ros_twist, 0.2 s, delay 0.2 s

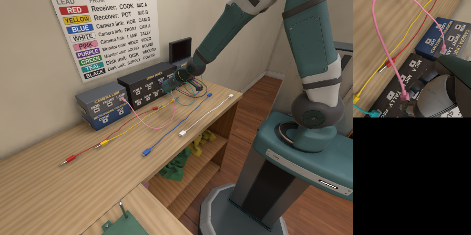R 60 -570 139, -56 -60 -56, 82 -49 -30, 1, tips 15 35 124, 16 58 126, 7 44 66. Base. Camera 600 -39 540, -59 -52 -62, -66 75 0

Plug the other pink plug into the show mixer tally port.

twist: {linear: {x: -0.026, y: -0.079, z: 0.002}, angular: {x: 0.29, y: 0.55, z: 0.49}}
gripper: {position: 0.000}
thumb: {thumb_x: -0.001, thumb_y: 0.013, thumb_z: -0.006}
index: {index_x: 0.000, index_y: -0.012, index_z: -0.003}
middle: {middle_x: 0.000, middle_y: 0.000, middle_z: 0.000}
cmd_vel: {linear: {x: 0.000, y: 0.000}, angular: {z: 0.00}}
